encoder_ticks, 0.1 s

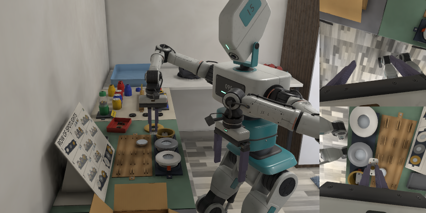R joints 117 52 -116 116 -77 79 -8, 408 -228 121, 1 1 -100, 92 -38 1, 16. L joints 103 70 -86 126 103 -100 57, 348 289 169, 0 0 -100, 0 -100 0, 128. Torso joints 297. Base. Camera 980 1077 778, -39 -85 -36, -90 43 -1
3384,2640,733,3370,1172,2947,1956,16,3219,2845,1066,3478,3220,910,2697,128,297,0,0,2048

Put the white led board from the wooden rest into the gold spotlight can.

3413,2757,722,3474,1151,2985,1953,13,3219,2845,1065,3479,3220,909,2698,128,297,0,0,2048
